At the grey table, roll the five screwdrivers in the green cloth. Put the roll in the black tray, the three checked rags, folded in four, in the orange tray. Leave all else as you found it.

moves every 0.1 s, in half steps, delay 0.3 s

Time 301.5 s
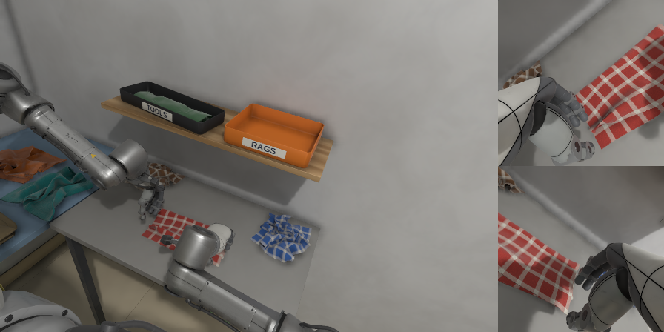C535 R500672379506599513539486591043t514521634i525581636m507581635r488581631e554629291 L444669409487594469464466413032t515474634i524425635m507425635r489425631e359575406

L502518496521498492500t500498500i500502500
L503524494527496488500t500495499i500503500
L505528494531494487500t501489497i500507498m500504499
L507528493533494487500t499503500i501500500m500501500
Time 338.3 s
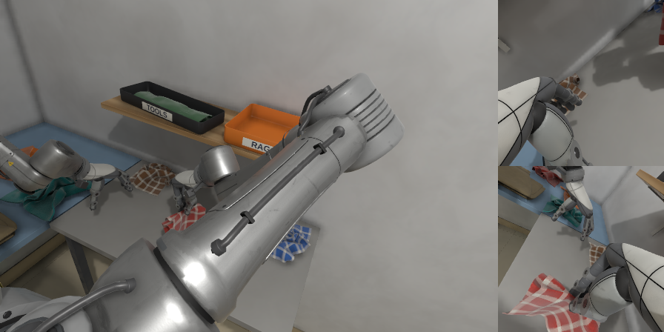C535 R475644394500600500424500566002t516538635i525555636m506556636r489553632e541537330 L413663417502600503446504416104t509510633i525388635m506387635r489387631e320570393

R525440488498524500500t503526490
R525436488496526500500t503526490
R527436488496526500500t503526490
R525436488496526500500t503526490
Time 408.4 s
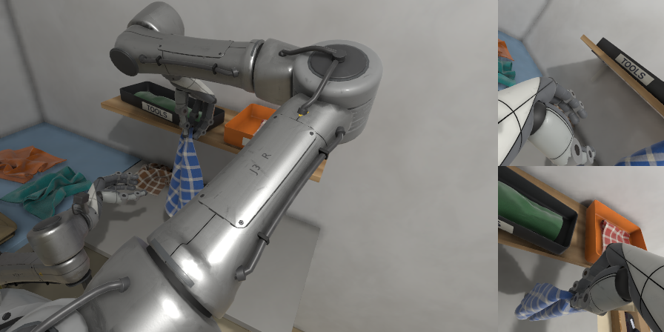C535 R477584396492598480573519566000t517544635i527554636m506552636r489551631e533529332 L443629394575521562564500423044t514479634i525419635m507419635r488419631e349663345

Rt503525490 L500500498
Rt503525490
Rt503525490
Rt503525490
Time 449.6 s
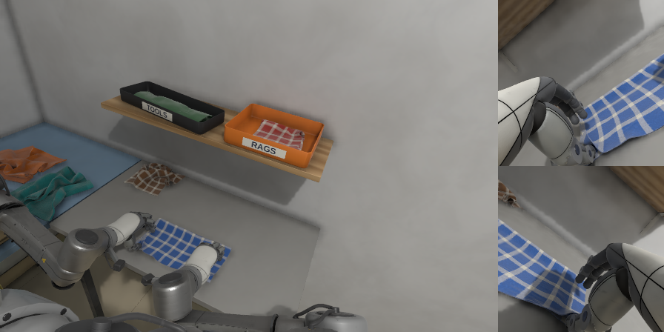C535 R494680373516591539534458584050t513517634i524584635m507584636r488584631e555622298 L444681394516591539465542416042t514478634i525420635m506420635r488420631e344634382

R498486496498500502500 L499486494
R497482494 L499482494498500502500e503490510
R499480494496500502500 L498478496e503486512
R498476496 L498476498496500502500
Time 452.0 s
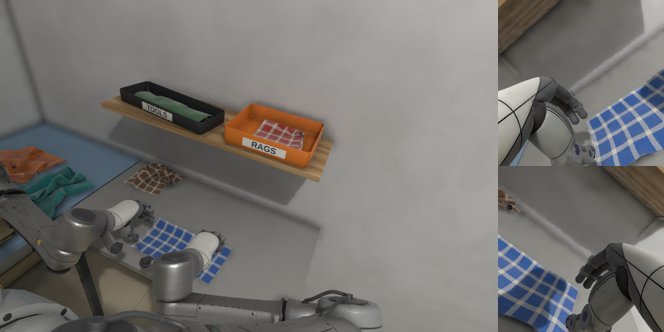C535 R494668372513594531536466587050t513517634i524584635m507584636r488584631e558614300 L443668393513594532464534413042t514478634i525420635m506420635r488420631e345628386

R485498513492470495500 L471492534494500501500e467462511
R483498515490468495500 L468492539494500503500e463458511
R483498515488468495500 L468492539492500503500
R485496515490466497500 L468490539492500503500
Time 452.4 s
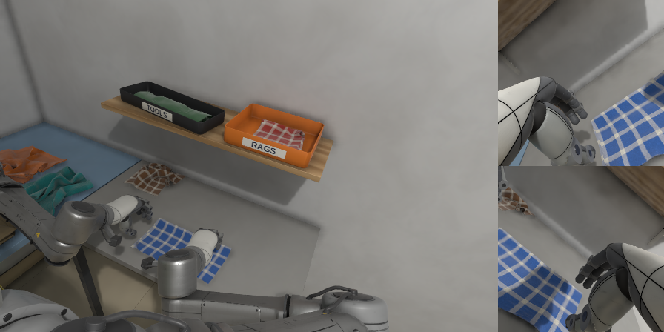C535 R492668374511595530521469593050t513517634i524584635m507584636r489584631e560609301 L440667398512595529463531412042t514478634i525420635m506420635r488420631e340623388

R485496515490466497500 L468490539494500503500
R485498515490468495500e506454519 L470488540494500501500
R485498515490468495500 L470490540494500501500
R484496517490468495500 L470492540494500501500
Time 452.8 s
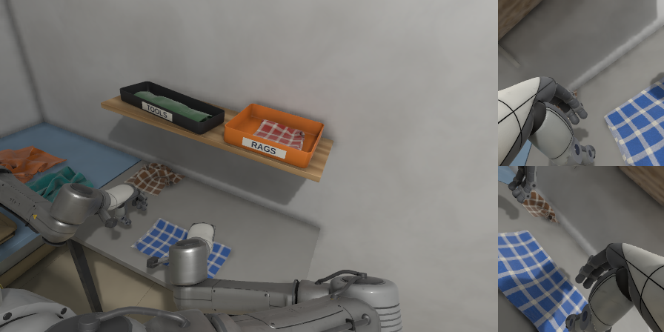C535 R488668377508597525498476597050t513517634i524584635m507584636r489584631e562601303 L433666406509597523462525411042t514478634i525420635m506420635r488420631e332615389

R485498515490466495500 L470496540494500503500e476460504
R485500515492466497500 L472498542
R485502515492466499500 L474500544496498502500
R487506513492468499500 L474502544496498502500
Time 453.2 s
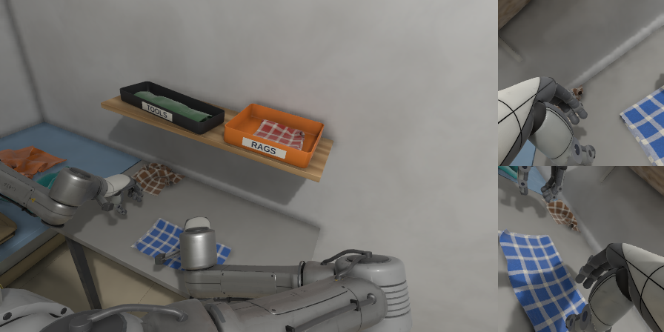C535 R485668381507598519474483595050t513517634i524584635m507584636r489584631e562593308 L427665415508598519462520410042t514478634i525420635m506420635r488420631e326608389

R487508513492468499500 L474500546496500502500
R487510513492466501500e487468529 L472502544496500502500
R485510515494466501500e485464533 L472502544496500502500
R485508515494466501500 L474502544
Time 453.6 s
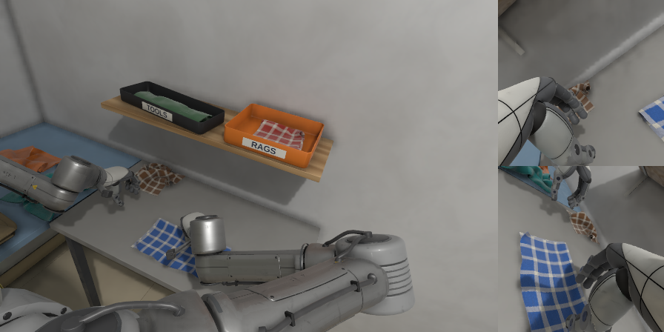C535 R482670384504599515452489587050t513517634i524584635m507584636r489584631e561586312 L422665424506599515462517409042t514478634i525420635m506420635r488420631e322602389

R487508513494466501500 L474500546498500502500
R487510513492466501500 L474502544496500502500
R487510513492466499500 L474500544496500502500
R487510515494466499500 L472502544496500502500e499478506
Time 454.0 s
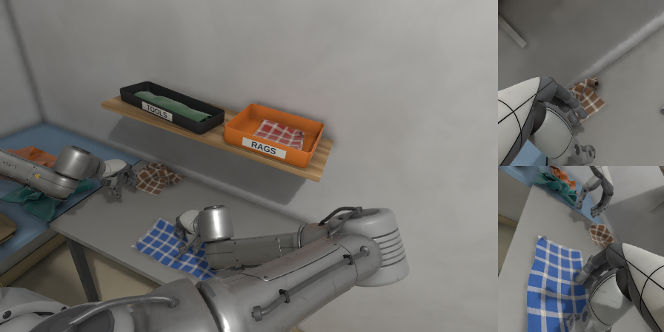C535 R479672387500599511432492573050t513517634i524584635m507584636r489584631e557579319 L416666434505599513462514409042t514478634i525420635m506420635r488420631e319598388

R487510515494468499500 L474502544496500502500
R489510511494472499500 L474500544496500502500
R489510509494474501500 L474500544498500502500
R492512505496480502500 L474500544498500502500
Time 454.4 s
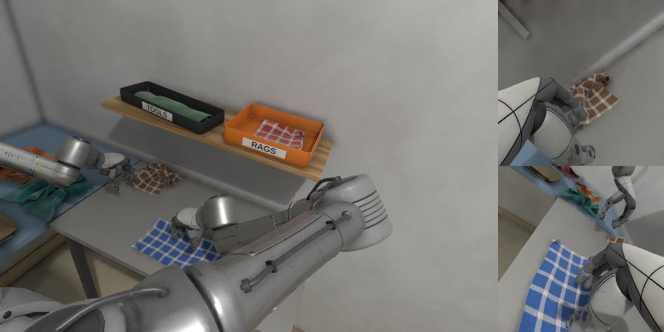C535 R476675390498600505415496553050t513517634i524584635m507584636r489584631e550571329 L410667444504600508462509408042t514478634i525420635m506420635r488420631e318593389

R494512505498484500500 L476500542496500502500
R496512502498488500500 L481500532
R496508500498492500500 L486500523498500502500
R498504498 L493498511
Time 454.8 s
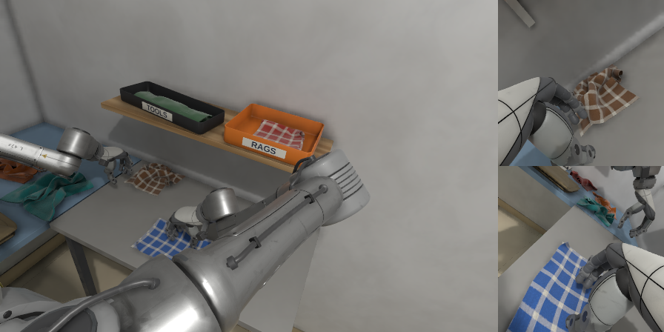C535 R474678392497600502409497540050t513517634i524584635m507584636r489584631e543569336 L405668454502600505461506408042t514478634i525420635m506420635r488420631e318591390

R500500498
hold
hold
hold
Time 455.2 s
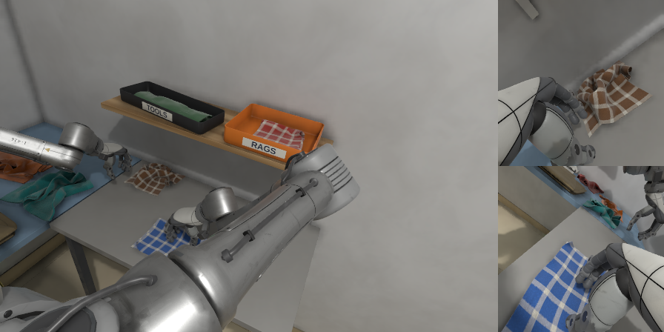C535 R474679392497600501408497538050t513517634i524584635m507584636r489584631e541569338 L404668456502600505461505408042t514478634i525420635m506420635r488420631e318590390

L500498498
R500500498
R500504498
R500508498
R500512496
R500514496
R500514498
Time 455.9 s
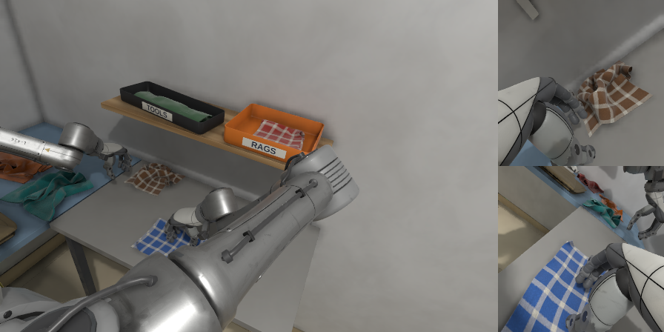C535 R473680392497600501408497538050t513517634i524584635m507584636r489584631e541570338 L404668456502600505461505408042t514478634i525420635m506420635r488420631e318590390

R500512498
R500512498
R500510496
R500508496
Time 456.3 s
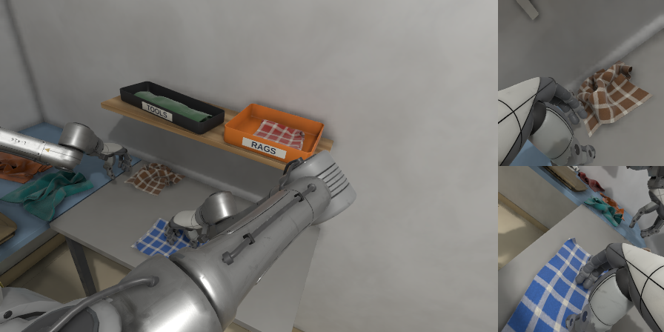C535 R473683392497600501408497538050t513517634i524584635m507584636r489584631e541572338 L404668456502600505461505408042t514478634i525420635m506420635r488420631e318590390

R502506498
R502506498t500501500
hold
hold
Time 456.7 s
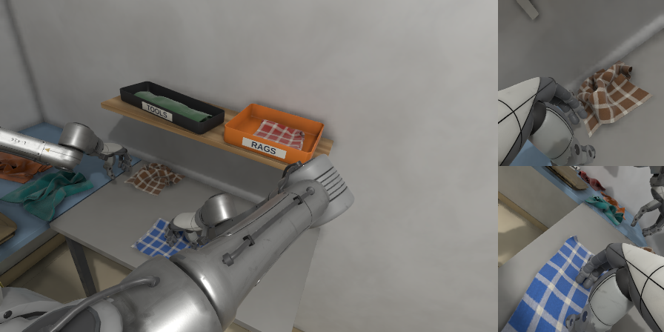C535 R473684392497600501408497538050t513517634i524584635m507584636r489584631e540574338 L404668456502600505461505408042t514478634i525420635m506420635r488420631e318590390

R502506496t501504500i500497500m500496500r500497500
R504506496t501505500i500495500m500495500r500495500
R506506495m500494500r500495500
R506506495t501505500i500495500m500494500r500495500
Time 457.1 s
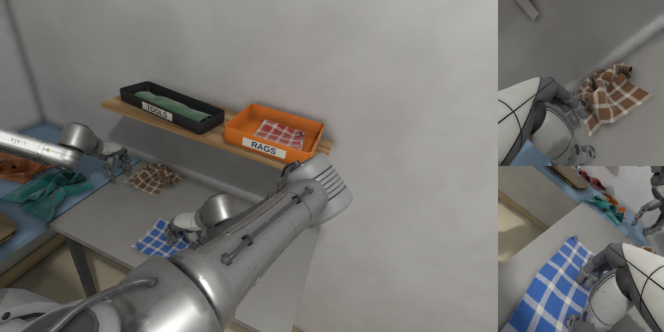C535 R473685392498600501408498538049t513518634i524583635m507583636r489583631e540574339 L404668456502600505461505408042t514478634i525420635m506420635r488420631e318590390

R506506495i500495500m500494500r500495500
R506506495t501504500i501495500m500494500r500495500
R507506493t501504500i501495500m500494500r500495500
R509506493t501504500i500495500m500494500r500495500
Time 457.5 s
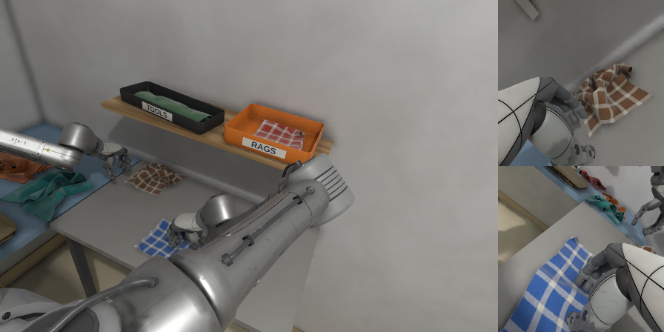C535 R474685392498600501408498538038t514522634i524576635m507576636r489577631e541574338 L404668456502600505461505408042t514478634i525420635m506420635r488420631e318590390

R509506493t501504500i500495500m500494500r500495500
R509506493i500495500m500494500r500495500
R507506493t500503501i500495500m500494500r500495500
R507506493t500503501i500495500m500494500r500495500
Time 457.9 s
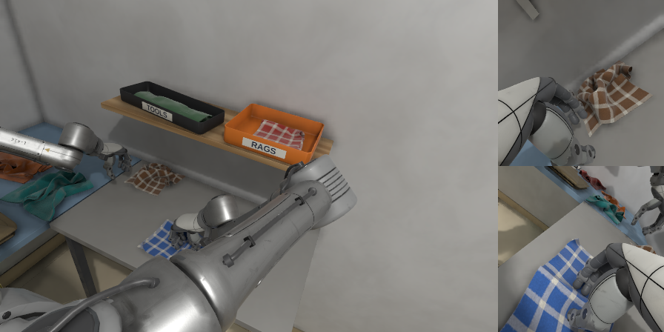C535 R476685392498600501408498538026t515527634i525570635m507568636r489570631e542574337 L404668456502600505461505408042t514478634i525420635m506420635r488420631e318590390

R509506493500500502500t500503501i500495500m500494500r500495500
R509506493t501505500i500495500m500494500r500495500
R509506493t501505500i500495500m500494499r500495500
R509506493t501505500i500494500m500493499r500495500
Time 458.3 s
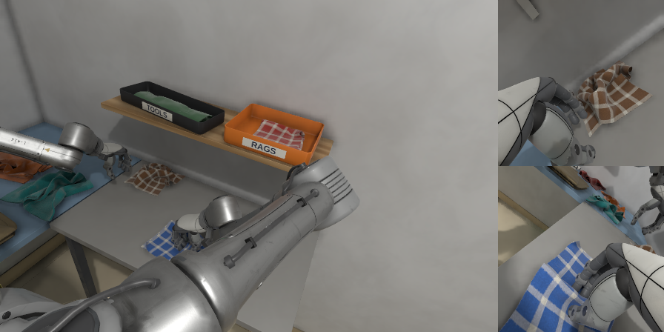C535 R477685391497600501408497538015t515531634i525564636m507561636r489564631e543574337 L404668456502600505461505408042t514478634i525420635m506420635r488420631e318590390

R509506493t501505500i500494499m500494499r500495500
R509506493t501505500i500493499m500494500r500495500
Rt501505500i499493499r500495500
R506506495t501505500i499494499m500498499r500495500
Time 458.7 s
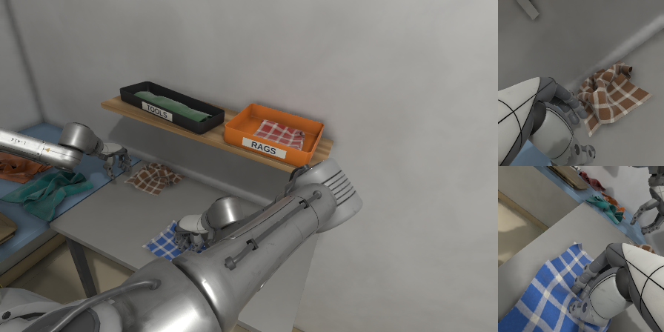C535 R478684390497600501408497538003t516537634i525558636m507555636r489557632e543574336 L404668456502600505461505408042t514478634i525420635m506420635r488420631e318590390

Rt501505499i499496499m499497499
Rt502514496i498492497m499493497
Rt502522492i497488495m499491496
Rt503524490i496486494m499490495
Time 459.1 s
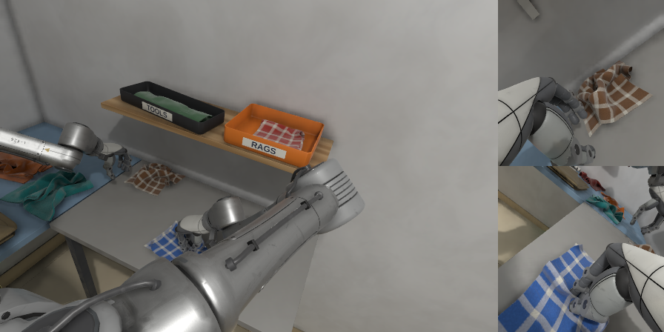C535 R479684390497600501408497538001t516538635i526555636m507555636r489552632e544573335 L404668456502600505461505408042t514478634i525420635m506420635r488420631e318590390

Rt503524491
Rt503524491
Rt503524491
Rt503524491
Rt503524491
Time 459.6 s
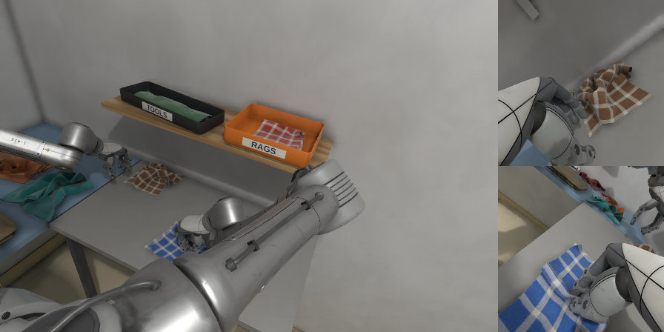C535 R479684390497600501408497538000t516538635i524554636m506554636r489551632e544574335 L404668456502600505461505408042t514478634i525420635m506420635r488420631e318590390

Rt503524491
Rt503524491
R502504496t503524491
R502500496t503524491
R502496498t503524491
R500490498t503524491
R498480498t503524491
R496472498t503524491
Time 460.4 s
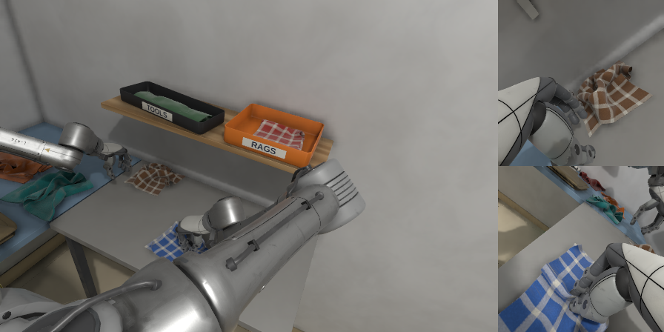C535 R479684390497600501408497538000t517539635i524554635m506554636r489551632e544573335 L404668456502600505461505408042t514478634i525420635m506420635r488420631e318590390

R496468500t503524491
R496464502t503524491
R496462500t503524491
R494460499t503524491
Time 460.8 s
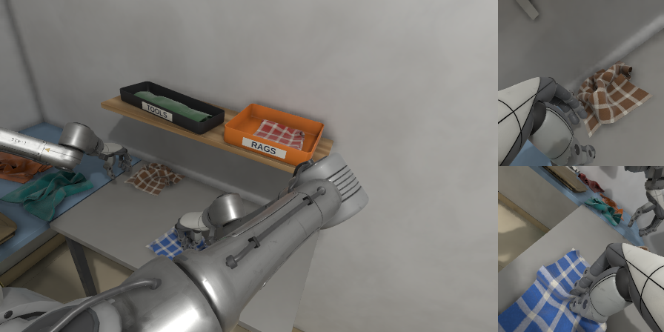C535 R478679390497600501408497538000t517539635i524554636m506554637r489551632e544569335 L404668456502600505461505408042t514478634i525420635m506420635r488420631e318590390

R496466498t503524491
R498474500t503524491
R500486498t503523491
Rt503523491
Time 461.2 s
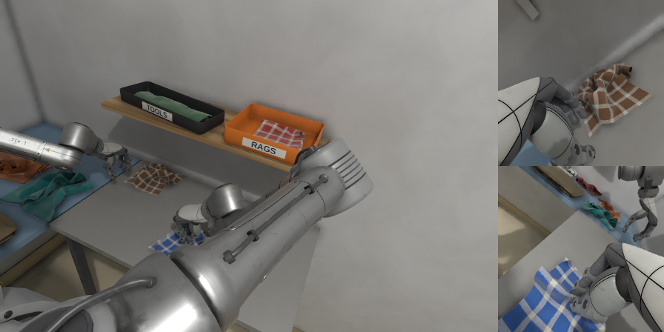C535 R477672391497600501408497538000t517539635i524554636m506554637r489551632e543562335 L404668456502600505461505408042t514478634i525420635m506420635r488420631e318590390

R500498498t503524491
Rt503524491
Rt503523491
Rt503523491
Rt503524491
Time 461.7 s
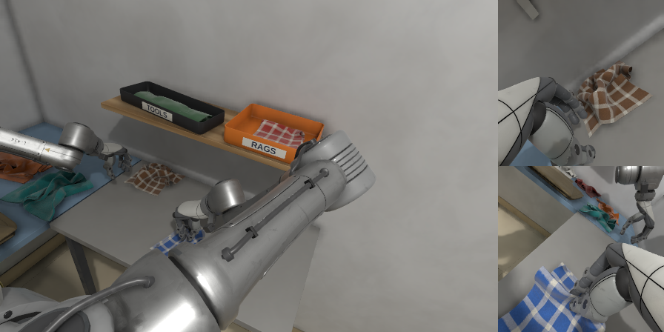C535 R477670391497600501408497538000t517539635i524554636m506554637r489551632e543560335 L404668456502600505461505408042t514478634i525420635m506420635r488420631e318590390

Rt503524491
R500490496t503523491
R500480496t503523491
R502468496500504500500t503523491
R502458498500504498500t503524491
R502454498500504498500t503523491
R502452496500504498500t503523491
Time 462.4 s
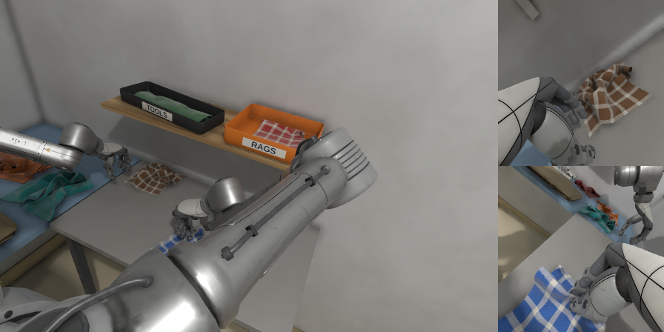C535 R477667391497600501408497539000t517539635i524554636m506554637r489551632e543557335 L404668456502600505461505408042t514478634i525420635m506420635r488420631e318590390

R504454496500506500500t503523491
R502452496498506500500t503523491
R504452496498508500500t503523491
R506450497498510498500t503523491
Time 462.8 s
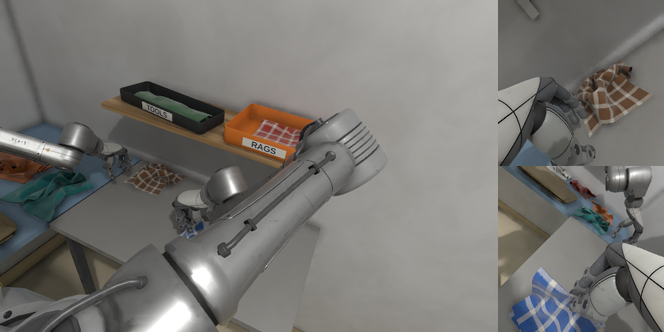C535 R477658391498600501409498542000t517539635i524554636m506554636r489551632e543549332 L404668456502600505461505408042t514478634i525420635m506420635r488420631e318590390

R512450495498514498500t503523491
R515446493498518500500t503523491
R515446493498520500500t503523491
R517446493498522500500t503523491
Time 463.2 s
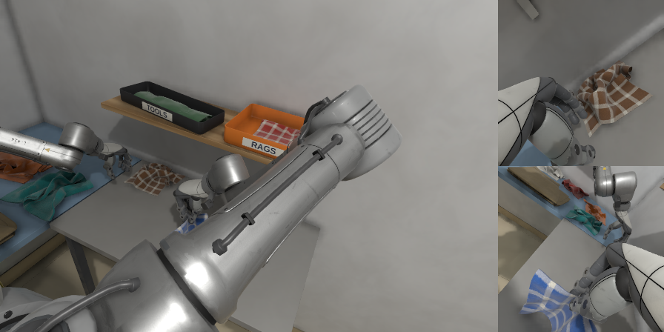C535 R479648390499600500413499549000t517539635i524554636m506554636r489551632e542539329 L404668456502600505461505408042t514478634i525420635m506420635r488420631e318590390

R517446491498520500500t503523491
R517444493498520500500t503523491
R515444493498520500500t503523491
R515446493498522500500t503523491
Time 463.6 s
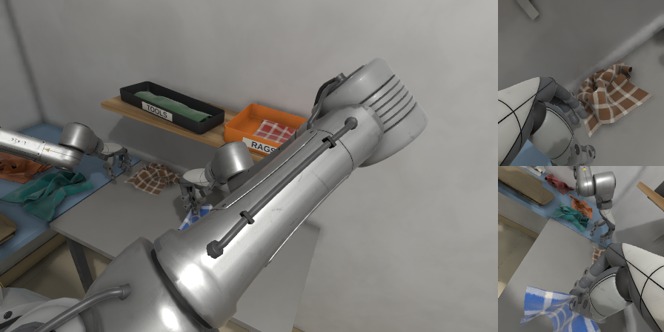C535 R482637389499600499421500561000t517539635i524554636m506554636r489551632e542529323 L404668456502600505461505408042t514478634i525420635m506420635r488420631e318590390

R517446493498520500500t503523491
R517446493496520500500t503523491
R517446493496520498500t503523491
R515446493498520498500t503523491
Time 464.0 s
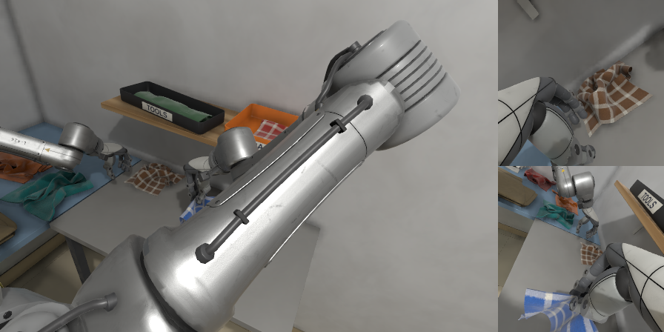C535 R485626388498600498431500572000t517539635i524554636m506554636r489551632e541519316 L404668456502600505461505408042t514478634i525420635m506420635r488420631e318590390

R514446495498520500500t503523491
R514448495498520500500t503523491e456442478
R518450496498520498500t503523491e448438477
R521450490498522498500t503523491e450442474
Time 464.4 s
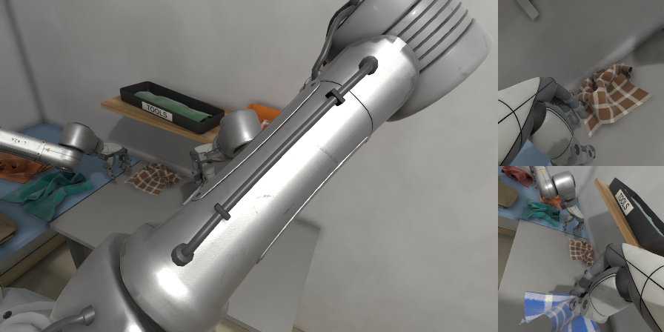C535 R488615388498600496442502582000t517539635i524554636m506554636r489551632e536508310 L404668456502600505461505408042t514478634i525420635m506420635r488420631e318590390

R525448488498524498500t503523491e461452468
R527448488498526498500t503523491e481468464
R529450486498528496500t503523491e503484460
R531450489498528496500t503523491e522496458
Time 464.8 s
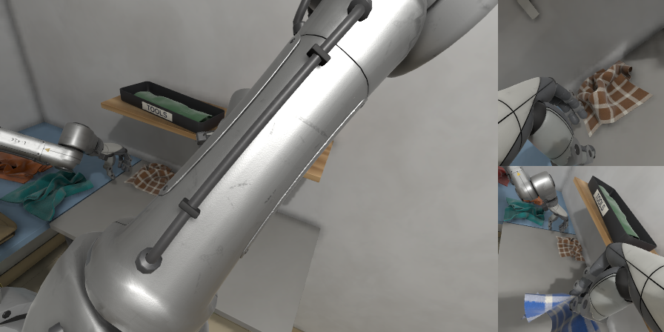C535 R493603387497600495458503591000t517539635i524554636m506554636r489551632e528496303 L403668456502600505461505408042t514478634i525420635m506420635r488420631e318590390

R531450491498528498500t503523491e526502460
R529450490498528498500t503523491e525504462
R529448490498528498500t503523491e525506464
R529448490498526498500t503523491e523506468
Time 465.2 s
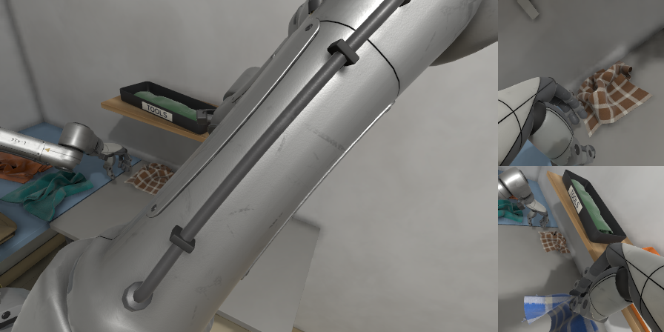C535 R498594385497600495475505597000t517539635i524554636m506554636r489551632e530494293 L404668456502600505461505408042t514478634i525420635m506420635r488420631e318590390

R531448491498526498500t503523491e521508472
R531448491498528498500t503523491e518508473
R531448491498528498500t503523491e518508477
R529448490498528498500t503523491e516508481
